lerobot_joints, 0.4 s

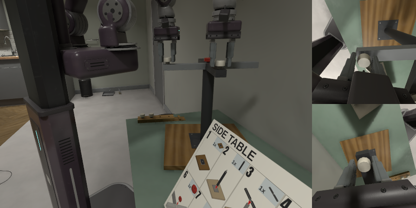R joints 49 6 31 108 0 36 -89, 273 -434 400, -1 1 -100, -64 76 1, 40. L joints -60 26 24 82 0 48 90, 278 -193 401, 0 0 -100, 49 -87 0, 39. Torso joints 759. Base. Camera -306 -755 478, 64 70 -32, 73 -68 -4
{"right_j1.pos": 49.0, "right_j2.pos": 6.3, "right_j3.pos": 30.7, "right_j4.pos": 107.9, "right_j5.pos": -0.1, "right_j6.pos": 35.6, "right_j7.pos": -89.0, "right_grip.pos": 42, "left_j1.pos": -60.2, "left_j2.pos": 26.0, "left_j3.pos": 23.9, "left_j4.pos": 82.2, "left_j5.pos": 0.0, "left_j6.pos": 47.8, "left_j7.pos": 89.7, "left_grip.pos": 41, "t1.pos": 758.7, "forward.pos": 0.0, "left.pos": 0.0, "turn_left.pos": 0.0}

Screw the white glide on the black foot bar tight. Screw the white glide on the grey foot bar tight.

{"right_j1.pos": 48.9, "right_j2.pos": 6.2, "right_j3.pos": 30.7, "right_j4.pos": 108.0, "right_j5.pos": -0.2, "right_j6.pos": 35.7, "right_j7.pos": -88.6, "right_grip.pos": 30, "left_j1.pos": -60.1, "left_j2.pos": 25.5, "left_j3.pos": 24.1, "left_j4.pos": 82.6, "left_j5.pos": 0.1, "left_j6.pos": 47.2, "left_j7.pos": 89.1, "left_grip.pos": 30, "t1.pos": 758.7, "forward.pos": 0.0, "left.pos": -0.3, "turn_left.pos": 0.0}
